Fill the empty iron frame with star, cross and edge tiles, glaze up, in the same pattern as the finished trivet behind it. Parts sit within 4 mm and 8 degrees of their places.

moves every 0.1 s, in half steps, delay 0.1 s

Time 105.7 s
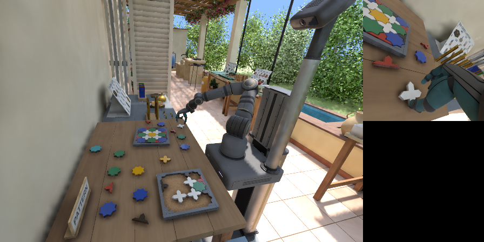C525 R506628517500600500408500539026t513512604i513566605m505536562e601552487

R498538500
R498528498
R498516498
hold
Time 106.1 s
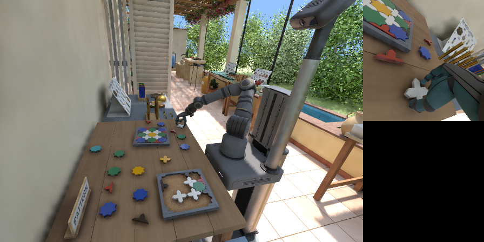C525 R506635518500600500408500539026t513512604i513566605m505536562e598552489

hold
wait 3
R500500502
hold
hold
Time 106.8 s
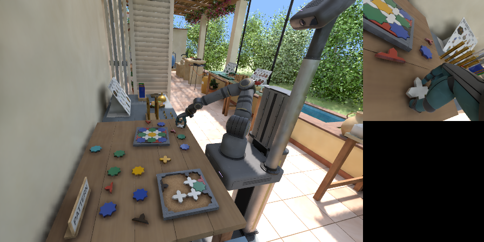C525 R506636518500600500408500539026t513512604i513566605m505536562e598552489

hold
R498498500
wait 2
Rt500503500i500497500
Rt500505500i500495500
Rt500505500i500495500
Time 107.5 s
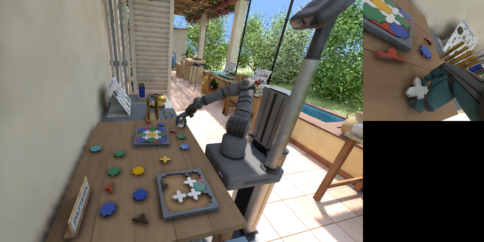C525 R506635518500600500408500539025t513513604i513565605m505536562e598553489

Rt500505500i500495500
Rt500504500i500495500
Rt500504500i500494500
Rt500504500i500494500
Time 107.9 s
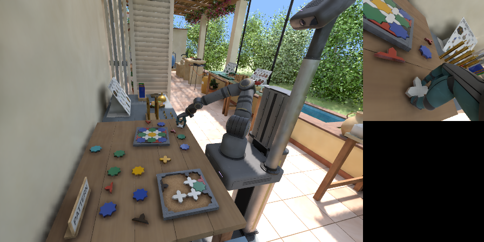C525 R506635518500600500408500539017t513518605i513559606m505536562e598553489

Rt500501499i500497499
Rt500505499i501494498m500500499
Rm500500497
R498498500t500508499i500494499
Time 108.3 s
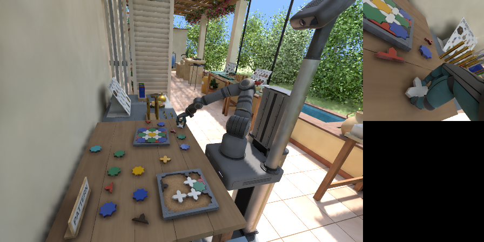C525 R506635518500600500408500539015t513519604i513557605m505536562e598553489

R498486500i500495499m500500497
R498470496m500500497
R493456480t501506499i501494499
R485450458500502500500
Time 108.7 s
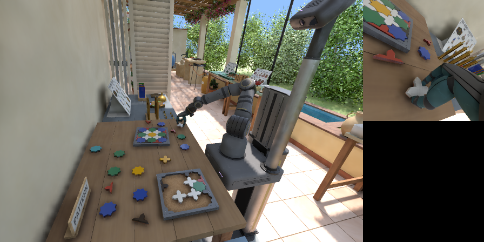C525 R506633518500600500408500540014t513520604i512557605m505536558e598552489

R474456431m500501498e487456466
R467466407500504500500e469444457
R459480389t500506499i501493499e452436448
R456488377500504500500t500507498i501492498m500500499e438432438
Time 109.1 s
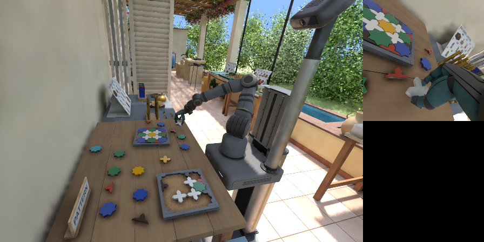C525 R502626507500600500409500541015t513520604i513557605m505537555e597546483

R454496370t500508498i501491498m500500498e430436432
R456500369500504500500e430444426
R460500369i501492498e432452424
R464500367e438462426
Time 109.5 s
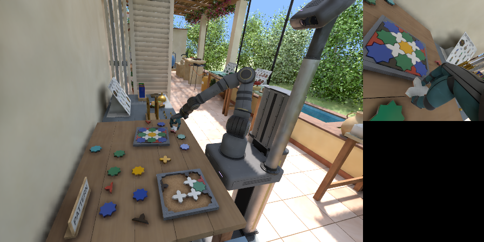C525 R495625486500600501410499543014t513520604i513557605m505537554e586535472

R470500367498502500500e446470428
R474502365498504500500e454478433
R480500365e460484437
R484500363e464488437
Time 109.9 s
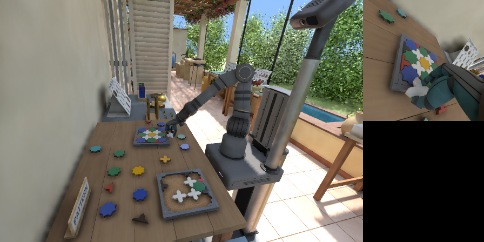C525 R490625464500600500410500544014t513520604i513557605m505537553e577529460

R492500364500502500500e470490437
R498500364
R504500364500502500500
R510500366498502500500
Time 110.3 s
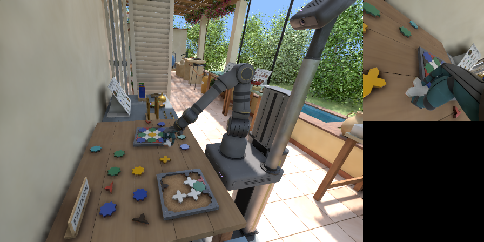C525 R489625441500600501411499546014t513520604i513557605m505537553e571527449

R516500366498504500500
R520500367
R524500367
R528500367500502498500
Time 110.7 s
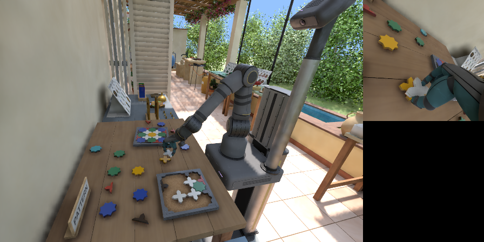C525 R492625419499600500412499547014t513520604i513557605m505537553e570527436

R532500367e515514418
R534500369498504500500
R534506375498504500500
R530514385
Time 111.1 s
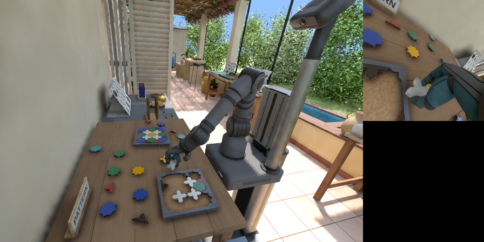C525 R497625397500600501413499549014t513520604i513557605m505537553e572529423

R525518405
R518518427500502498500
R511512456
hold
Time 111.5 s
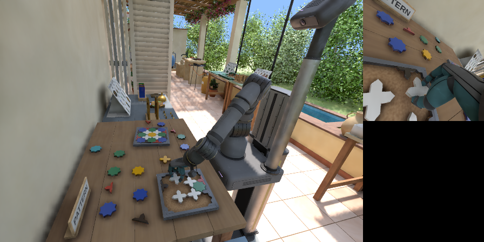C525 R502628381500600501414500550014t513520604i513557605m505537553e574533411

R500502496498500500500
Rt501506499i501495499
Rt501504499i500496499m500500501
R498498502m500500502
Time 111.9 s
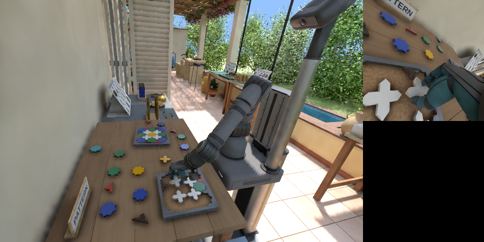C525 R502628379500600500414500551015t513520604i513557605m505537553e574534409

Rm500500503
hold
R498496504
hold
hold
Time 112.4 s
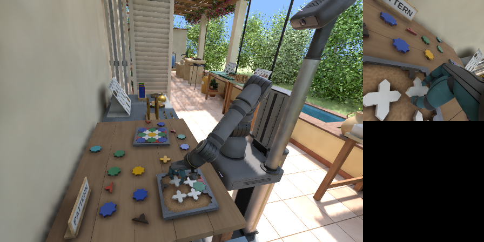C525 R502628379500600500414500550015t513520604i512557605m505537556e574534409

hold
R498500502
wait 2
R498504502500498500500
R498508502500496500500
R498516502
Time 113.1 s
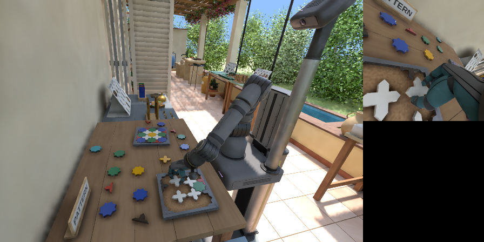C525 R502628380500600500414500550015t513520604i512557605m505537556e574534410

R498522502t499504500m500500501
R498524502
R498522502
hold
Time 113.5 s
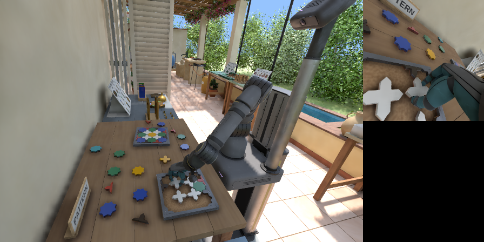C525 R502631380500600500413500549015t513519604i512557605m505537557e573535408

R500506502
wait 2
Rt500502500i500498500
Rt500499500i500499500
Ri500501500
Rt500498500i500502500
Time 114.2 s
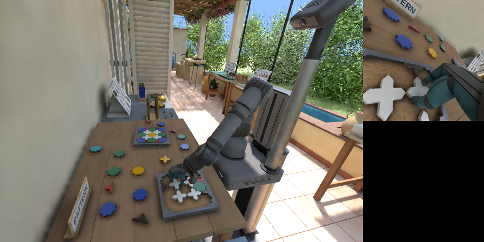C525 R502633380500600500413500549016t512518605i512558605m505537557e573536407

Rt500498500
Rt500497500i500503500
Rt500495500i500507500m500500502
Ri500507500
Ri500506500m500500504
Rt500499500i500504500
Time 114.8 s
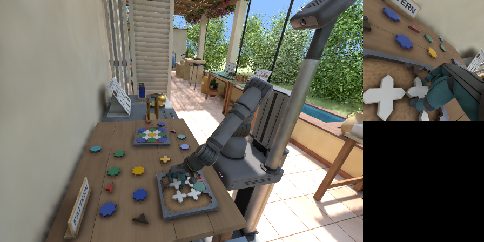C525 R502633380500600500413500549025t512514605i512565605m505537559e573536406

R498492502m500500503
R498478502i500499500
R492466494500498500500t500501500i500497500
R483460481500494500500
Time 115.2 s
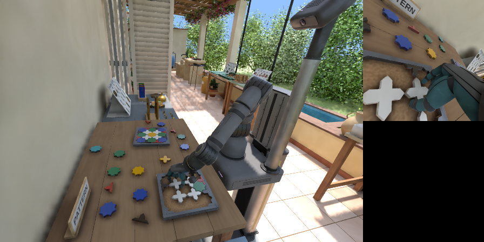C525 R502631380500600500413500549026t512513605i512567605m505537562e573535407

R467464461500490500500
R454472443500486500500
R440482426500480500500
R433490416500478500500
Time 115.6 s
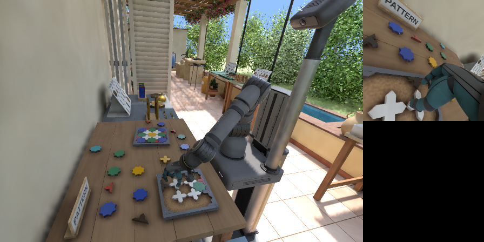C525 R496626373500600500410500544024t512514605i512565605m505537562e572535407

R427494412500476500500
R427498408498476500500
R427500410498476500500
R431506414498476500500
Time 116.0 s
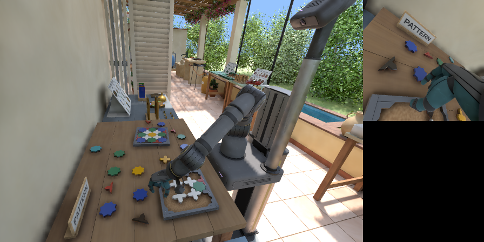C525 R485625358500600501405500532024t512514605i512565605m505537562e565542399

R438508424498478502500
R450508438498482502500
R463506457498488502500
hold
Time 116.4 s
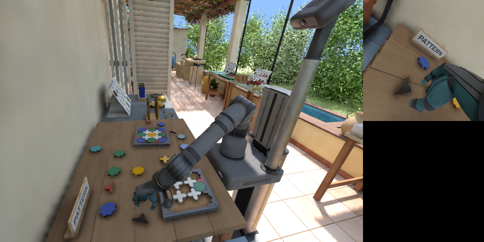C525 R475626346500600501402500520024t512514605i512565605m505537562e557551393

hold
hold
hold
hold
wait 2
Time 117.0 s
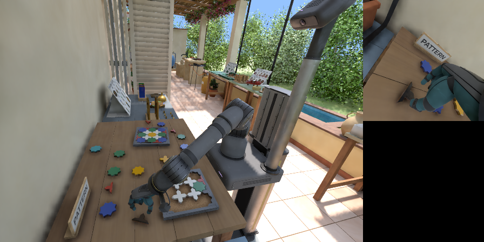C525 R474627344500600500402500519024t512514605i512565605m505537562e554554392

R500500502
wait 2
R500512502
R500526502
R500538502
R500542502
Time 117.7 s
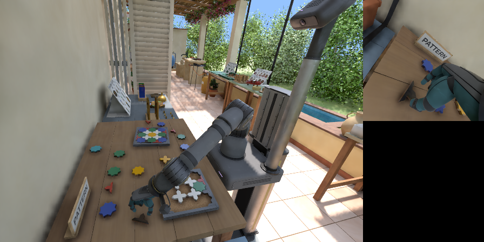C525 R474629344500600500402500519024t512514605i512565605m505537562e554555392

R500536502
R500528502
hold
hold
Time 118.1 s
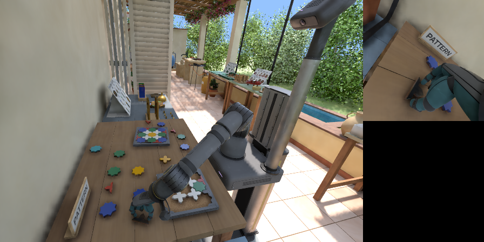C525 R474635344500600500402500519024t512514605i512565605m505537562e554557390

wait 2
Rt500505500i500495500
hold
Ri500494500
Rt500505500i500494500
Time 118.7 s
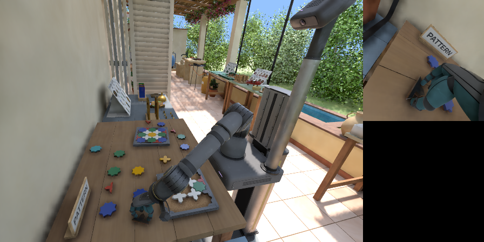C525 R474635344500600500402500519020t512517605i513562605m505537562e554558390

Rt500505500i500494500
Rt500505500i500494500
Rt500505500i500494500
Rt500505500i500494500
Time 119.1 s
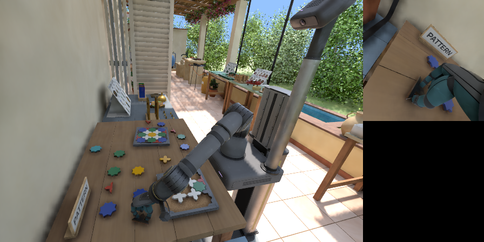C525 R474635344500600500402500519011t512522605i513555606m505537562e554558390

Rt501505500i501494500
Rt500502499i500497499
Rt501506498i501494498m500500499
Ri501493498m500500497
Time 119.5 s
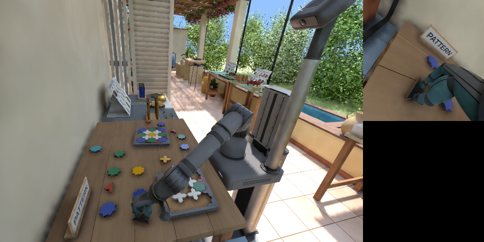C525 R474635344500600500402500519007t512525605i513551606m505537562e554557390

R500492502t501508498i501493498
R500478502m500500497
R508462504500496500500m500500497
R524450509500490500500
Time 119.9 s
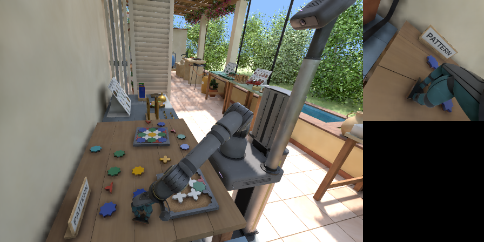C525 R474634344500600500402500519006t513525605i513550606m505537559e554557390

R548450514500482500500
R573460522500474500500
R593474527500466498500m500500498
R607484531500462498500
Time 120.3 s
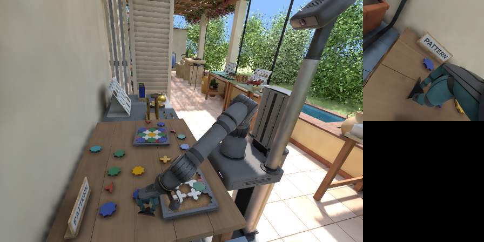C525 R480627345499600500401499510006t513525605i513550606m505537557e559549395

R609496533500460498500
R607508533502462498500
R593516529502466498500
R575518522502472498500
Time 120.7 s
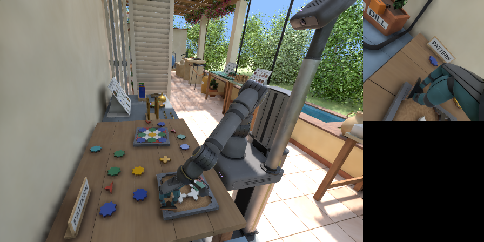C525 R498625350499600500401499488006t513525605i513550606m505537556e569537405

R552514516500480498500
R528508509
hold
R502500502
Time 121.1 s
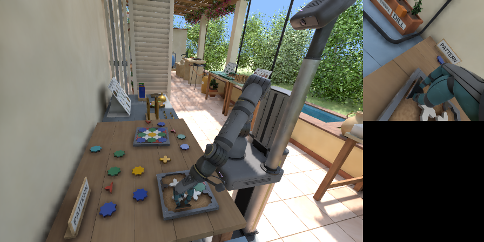C525 R508628353500600500403500475006t513525605i513550606m505537556e573534410

hold
hold
R496504502500504500500
R494508504500508500500
R494516504
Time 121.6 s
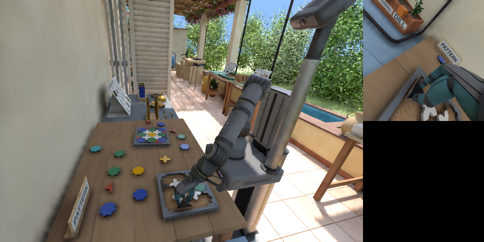C525 R509629353500600500403500476006t513525605i513550606m505537556e573534410

R498520502
R498522500
R500518500
R498512500
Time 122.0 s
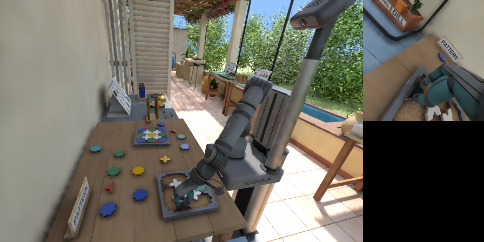C525 R508632353500600500402500478006t513525605i513550606m505537556e574535408

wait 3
Rt500505499i501495499
Rt500502500i500498500
R500500502t500499500i500501500
Rt500499500i500501500
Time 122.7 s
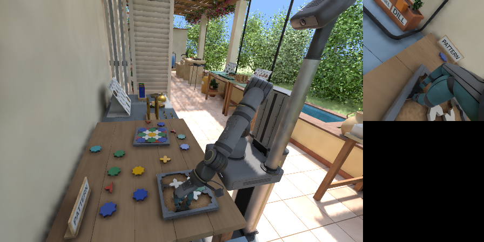C525 R508633353500600500402500478008t512524605i513551606m505537555e574536406

Rt500498500i500502500
Rt500498500i499503500
Rt500495499i499508499m500500501
Rt500493500i499513499m500499503
Rt500495500i500512499
Ri500505500m500499503
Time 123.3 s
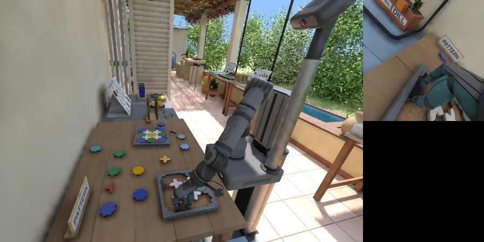C525 R508633353500600500402500478016t512519604i512558605m505537557e574536406

R498496502i500499500m500500504
R498484502
R498470504
R493462520500504500500
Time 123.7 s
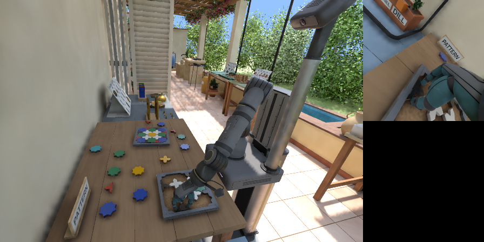C525 R508633353500600500402500478020t512517605i512562605m505536561e574536407

R485462544500508500500m500500501
R474470573500514500500
R465478597500520500500
R458486617500524500500
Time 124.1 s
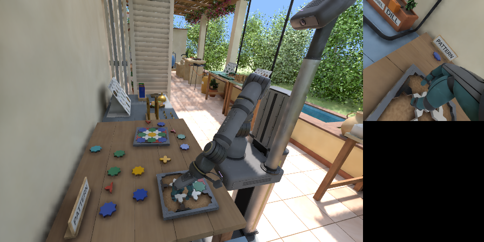C525 R506627359500600500402500482020t512516605i512562605m505536562e573532413

R454492629500526500500
R452496635500526500500
R452498637500528500500
R452500637500528500500
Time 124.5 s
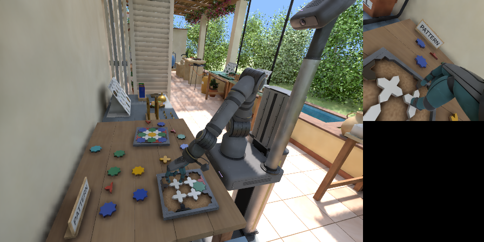C525 R499625378500600500400500495020t512516605i512562605m505536562e572529423

R452500637502528500500
R452500637502528500500
R452500637502528500500
R454500637500528500500
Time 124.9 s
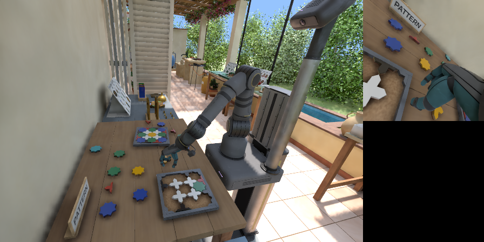C525 R491625401500600500401500511020t512516605i512562605m505536562e570527430

R452500637500526500500
R452498635500528500500
R452498635502526500500
R452498635502528500500
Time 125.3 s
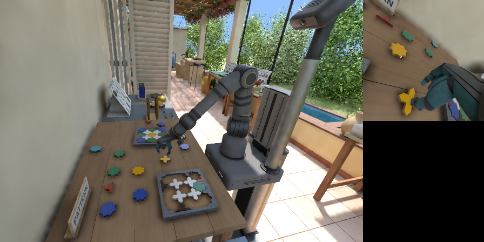C525 R484625423500600499404500526020t512517605i512562605m505536562e568527433

R452500637502528500500
R450500636500528502500
R450500636500526502500
R452500637500526500500
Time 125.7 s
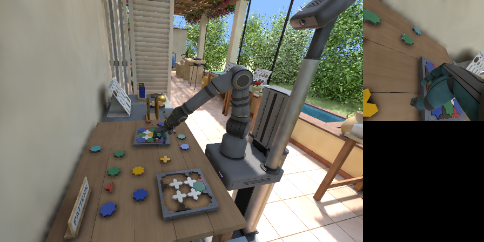C525 R476625445500600500409500541020t512517605i512562605m505536562e562529431

R452500637502528500500
R452500637502528500500
R452500639502528502500
R454500639500528502500
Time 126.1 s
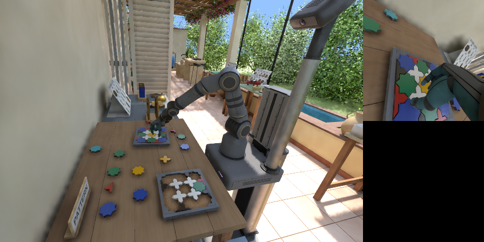C525 R468625467500600500416500555020t512517605i512562605m505536562e551532434

R454500639500528502500
R454500637500528500500
R454500635500526500500
R454498635500526500500
